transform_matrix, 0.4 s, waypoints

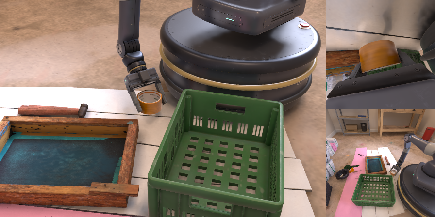R 398 -41 72, 15 72 -67, -98 21 0, 86. Camera 1054 729 769, -55 -60 -58, -74 68 0
matrix: -0.145 -0.977 0.155 0.398 -0.657 0.212 0.723 -0.041 -0.739 0.003 -0.673 0.072; gripper: 0.086

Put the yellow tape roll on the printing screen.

matrix: -0.373 -0.848 0.377 0.540 -0.665 0.528 0.528 -0.074 -0.646 -0.054 -0.761 0.129; gripper: 0.081
